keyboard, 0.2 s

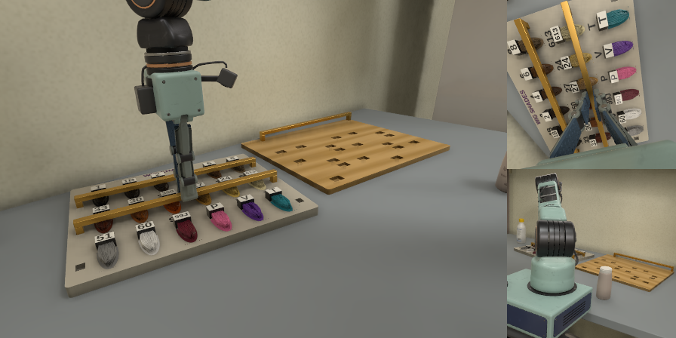R -118 226 460, 0 100 0, 46 0 -89, 11. Base. Camera 275, -1 40 92, 100 4 0

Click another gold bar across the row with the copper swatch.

> d1 f3 x11
